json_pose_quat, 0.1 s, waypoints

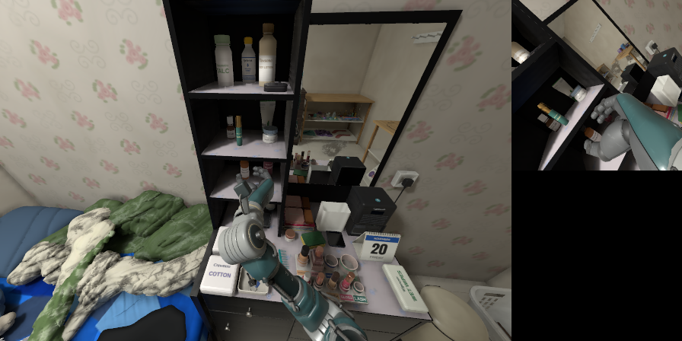R 546 -112 681, 98 21 -7, 21 -98 -1, 39, tips 15 20 125, 24 73 126, 6 73 126, -10 40 66, -21 39 60. Base. Head -15 34. Camera 138 -26 978, 80 -21 -56, -26 -97 0
{"arm": {"position": [0.546, -0.112, 0.681], "rotation": [0.076, -0.727, -0.074, -0.678], "gripper": 0.039, "thumb": [0.015, 0.020, 0.125], "index": [0.024, 0.073, 0.126], "middle": [0.006, 0.073, 0.126], "ring": [-0.010, 0.040, 0.066], "little": [-0.021, 0.039, 0.060]}, "base": [0.000, 0.000, 0.000], "head": [-0.262, 0.593]}

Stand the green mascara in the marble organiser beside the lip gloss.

{"arm": {"position": [0.561, -0.090, 0.707], "rotation": [0.072, -0.728, -0.073, -0.678]}, "head": [-0.267, 0.592]}
